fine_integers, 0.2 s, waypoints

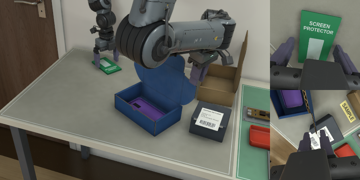R 256 -103 1007, -1 14 -99, 97 24 2, 24. L 173 428 828, 0 0 -100, -99 -14 0, 94. Base. Camera -357 -735 1540, 42 71 -57, 87 -49 3
25644,-10262,100658,-18796,-23930,-1566,2410,17311,42817,82764,23690,-20593,-56,9400,0,0,0

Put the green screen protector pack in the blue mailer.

25655,-10264,100660,-18793,-23931,-1569,2410,17281,42721,81565,23714,-20558,-93,9400,-3,5,-1
